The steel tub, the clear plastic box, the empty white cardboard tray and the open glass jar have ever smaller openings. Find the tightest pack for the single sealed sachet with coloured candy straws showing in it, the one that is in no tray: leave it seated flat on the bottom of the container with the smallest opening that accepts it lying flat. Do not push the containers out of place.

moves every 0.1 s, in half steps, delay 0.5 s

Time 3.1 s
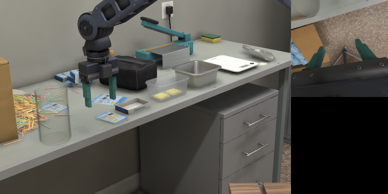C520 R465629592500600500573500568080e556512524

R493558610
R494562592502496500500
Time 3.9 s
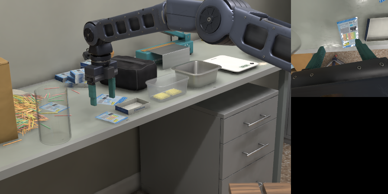C520 R463644633500600500562500579080e549560544

hold
R514508504
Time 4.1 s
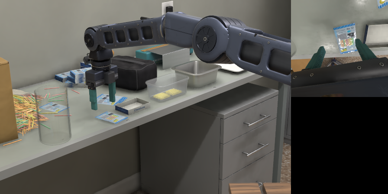C520 R463650636500600500561500579080e547572545

R527518506
R535530509
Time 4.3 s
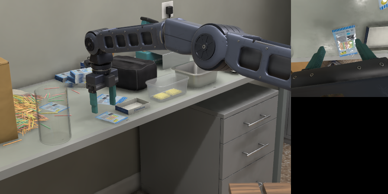C520 R463652637500600500561500579080e547577545

R531536506
R520538505
R510532501500500500480
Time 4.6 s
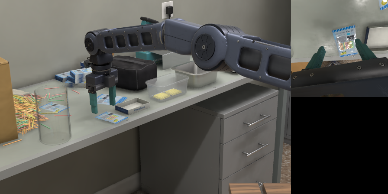C520 R462652637500600500561500579080e547577545

R504522501
R502514500
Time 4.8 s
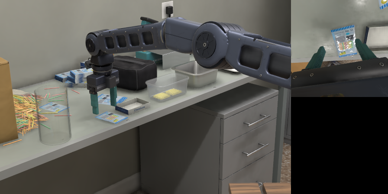C520 R464653637500600500561500579080e548574546

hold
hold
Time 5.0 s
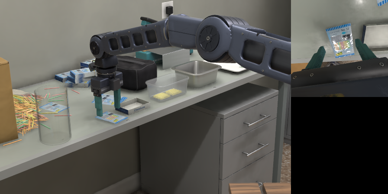C520 R467656638500600500561500579080e550572547

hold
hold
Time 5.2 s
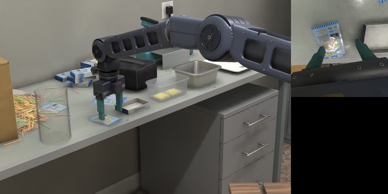C520 R468659638500600500561500579080e550572548

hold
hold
